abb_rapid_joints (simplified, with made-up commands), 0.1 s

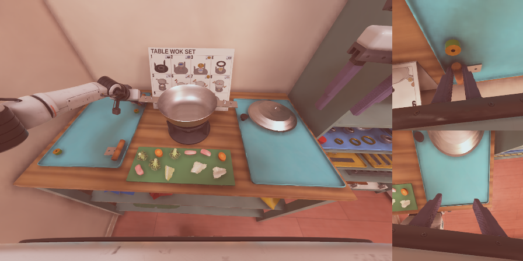R joints 117 67 -93 98 -76 110 -131, 419 -380 268, 0 0 -100, -27 -96 0, 74. L joints 80 35 -98 55 -109 37 30, 755 322 25, 65 -2 -76, 3 100 0, 21. Torso joints 379. Base. Head 0 50. Camera 147 0 494, 64 0 -77, 0 -100 0
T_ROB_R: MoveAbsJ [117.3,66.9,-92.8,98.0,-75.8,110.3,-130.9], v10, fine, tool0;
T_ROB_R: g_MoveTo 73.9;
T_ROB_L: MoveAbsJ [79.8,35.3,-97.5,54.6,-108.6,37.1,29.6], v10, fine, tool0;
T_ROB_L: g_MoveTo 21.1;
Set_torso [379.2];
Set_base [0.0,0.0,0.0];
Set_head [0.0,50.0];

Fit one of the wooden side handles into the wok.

T_ROB_L: MoveAbsJ [80.7,35.6,-98.3,55.2,-108.1,37.4,29.8], v40, fine, tool0;
T_ROB_L: g_MoveTo 0.5;
